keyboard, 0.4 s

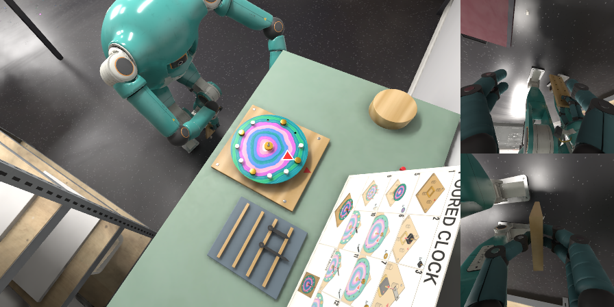R -243 1337 813, -18 97 17, 74 25 -63, 7, tips 0 -12 145, 12 12 146, -12 12 146. L 11 1280 839, -43 88 19, -41 0 -91, 97, tips 0 58 145, 12 -56 147, -12 -57 147. Base. Camera 1594, -9 90 42, 100 10 0

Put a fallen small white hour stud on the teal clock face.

R> d9 r2 s5 k2 l2 x7
